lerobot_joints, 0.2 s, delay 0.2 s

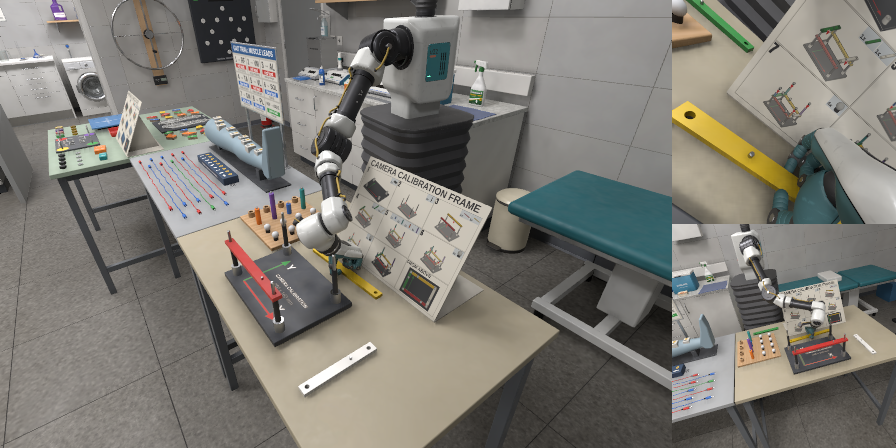R joints 14 40 58 70 -100 -123, 307 -465 796, -1 0 -100, -22 98 0, 10, tips 17 29 106, 18 64 108, 7 43 64, -10 41 58, -21 38 54. Torso joints 449. Base. Camera 1061 -827 1466, -78 35 -52, 43 90 -4
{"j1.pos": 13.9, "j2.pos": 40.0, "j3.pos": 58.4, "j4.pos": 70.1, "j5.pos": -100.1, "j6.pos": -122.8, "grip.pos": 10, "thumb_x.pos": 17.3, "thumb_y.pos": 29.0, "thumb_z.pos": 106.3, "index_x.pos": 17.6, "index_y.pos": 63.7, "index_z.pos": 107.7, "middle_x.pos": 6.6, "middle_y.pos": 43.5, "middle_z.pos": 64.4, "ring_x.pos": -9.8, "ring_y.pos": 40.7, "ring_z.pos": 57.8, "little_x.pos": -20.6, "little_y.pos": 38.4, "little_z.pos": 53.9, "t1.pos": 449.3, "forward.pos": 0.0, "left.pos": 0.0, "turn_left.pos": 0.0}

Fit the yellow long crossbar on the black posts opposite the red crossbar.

{"j1.pos": 9.4, "j2.pos": 44.5, "j3.pos": 68.1, "j4.pos": 76.7, "j5.pos": -101.1, "j6.pos": -116.3, "grip.pos": 0, "thumb_x.pos": 18.3, "thumb_y.pos": 40.5, "thumb_z.pos": 101.1, "index_x.pos": 19.7, "index_y.pos": 50.5, "index_z.pos": 101.5, "middle_x.pos": 6.6, "middle_y.pos": 43.5, "middle_z.pos": 64.3, "ring_x.pos": -10.1, "ring_y.pos": 41.2, "ring_z.pos": 56.7, "little_x.pos": -19.4, "little_y.pos": 38.1, "little_z.pos": 54.1, "t1.pos": 449.4, "forward.pos": 0.2, "left.pos": 0.0, "turn_left.pos": 0.0}
